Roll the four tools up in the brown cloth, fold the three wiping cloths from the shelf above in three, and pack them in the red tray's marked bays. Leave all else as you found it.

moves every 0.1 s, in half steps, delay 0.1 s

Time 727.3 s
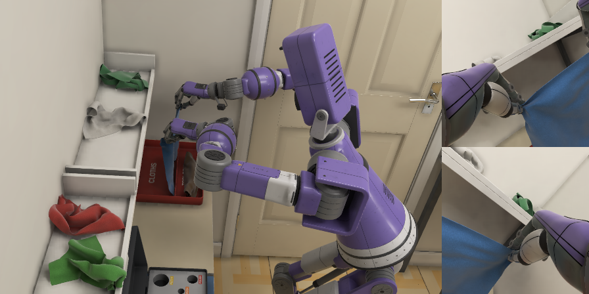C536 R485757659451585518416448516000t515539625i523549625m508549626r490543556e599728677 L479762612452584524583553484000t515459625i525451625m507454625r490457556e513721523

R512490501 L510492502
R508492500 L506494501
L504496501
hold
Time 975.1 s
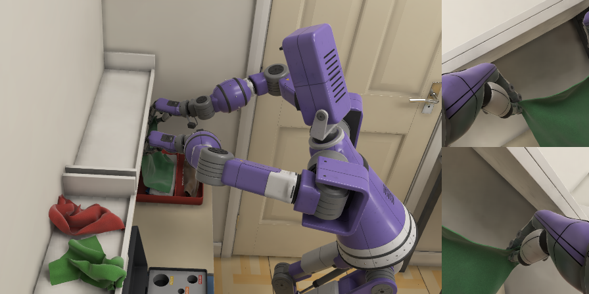C536 R459776659447583519419444516000t514540625i524549625m505550627r490543556e572727669 L459775609446582520582556492000t514459625i525452625m506451626r490457556e515722528

R516480502500502494500 L516480500500502494500
R516478500498502493500 L515478500500502494500
R518478501498502493500 L515480500500500494500
R516478500500502494500 L516480502501500494500
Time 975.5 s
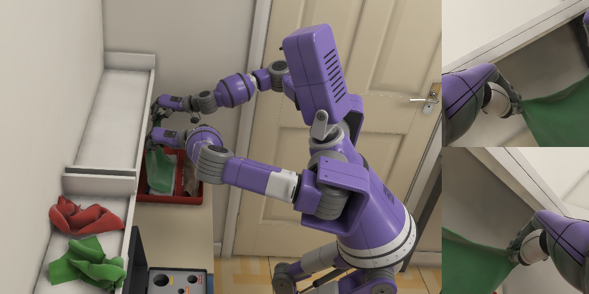C536 R463772659450585519417447518000t514540625i524549625m505550627r490543556e575724670 L463771609450584520585552491000t514459625i525452625m506451626r490457556e514719526

R516478502500502494500 L516480502501500494500
R518480503500502494500 L515478500500500494500e501476496
R518478501498500493500 L515478500500500494500
R516478500498500493500 L516478502500502494500
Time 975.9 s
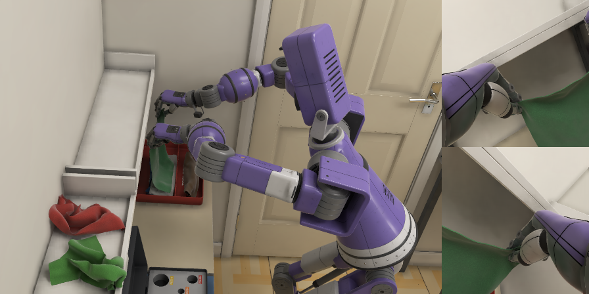C536 R466768659454587519415451519000t514540625i524549625m505550627r490543556e578721672 L466767609454586520587549491000t514459625i525452625m506451626r490457556e514715525

R516478500500502494500 L515480500500500494500
R518478501500504494500e511478505 L515480500500500494500
R518480501500504494500 L515478500500500494500
R518480501498504493500 L516478500501502494500
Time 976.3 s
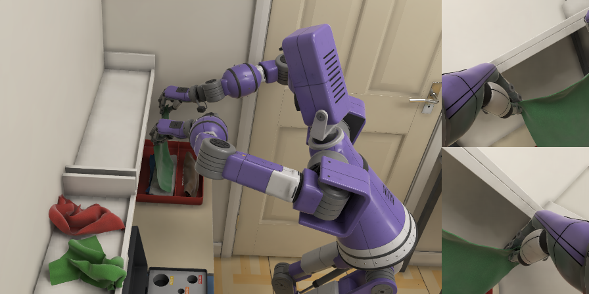C536 R470763659458589519413455521000t514540625i524549625m505550627r490543556e580717673 L469763609457588520589545491000t514459625i525452625m506451626r490457556e514712524

R518480501498504493500 L516478502501502494500
R516478500498504493500 L514480502
R516480500 L515478500500500494500e503480497
R516480500499502496500 L515478500500500494500e504478499
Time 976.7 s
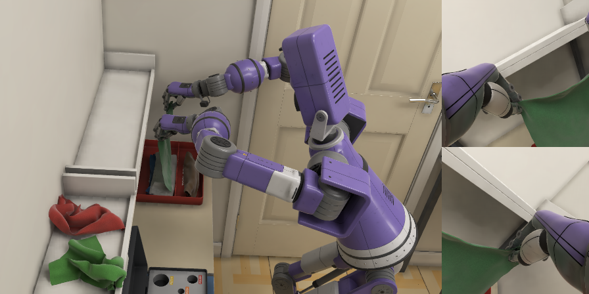C536 R474759659463591519412459524000t514540625i524549625m505550627r490543556e583715673 L473758610460589521590542490000t514459625i525452625m506451626r490457556e514710523

R518480501500504494500 L514478502501500494500
R518482501498504493500 L515482500501500494500
R518478501498504493500 L513476499501500494500
R518480501498504493500 L515478500500502494500
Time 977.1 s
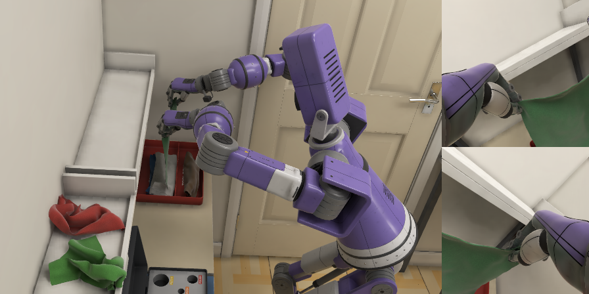C536 R478755659466592518411463526000t514540625i524549625m505550627r490543556e585712674 L476754610464591522592538491000t514459625i525452625m506451626r490457556e515706522

R518480501500504494500 L516480502500502494500
R518488501500504494500 L516482500501500494500
R517494498498504493500 L515484500502500492500
R515502500498506493500 L513492499502500492500
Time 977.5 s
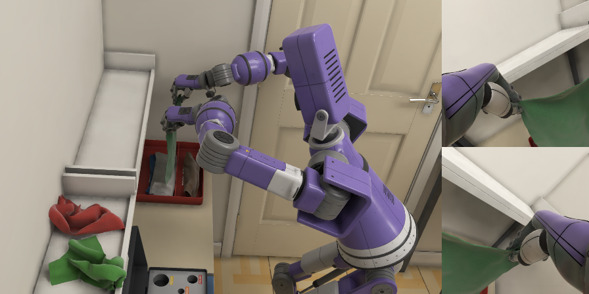C536 R482752659471594518410467529000t514540625i524549625m505549627r490543556e587711674 L479750610469592523594534491000t514459625i525452625m506451626r490457556e515704521

R510508501 L510500501501502494500
R506510500499504498500 L508504500501502496500
R504508499499504498500 L506504501501500496500
R502504499
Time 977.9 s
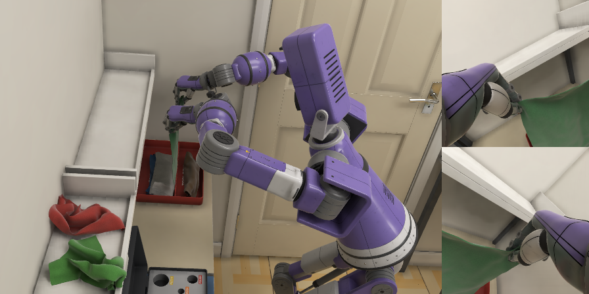C536 R484753659474595518410470532000t514540625i524549625m505549627r490543556e588711674 L481750610472593524595531490000t514459625i525452625m507451626r490457556e515703520

hold
hold
hold
hold
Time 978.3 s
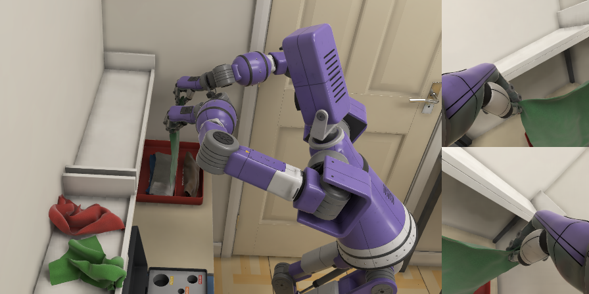C536 R484754659475595518410470533000t514540625i524549625m505549627r490543556e587711674 L481750610473593524595530490000t514459625i525452625m507451626r490457556e515704521

hold
hold
hold
hold
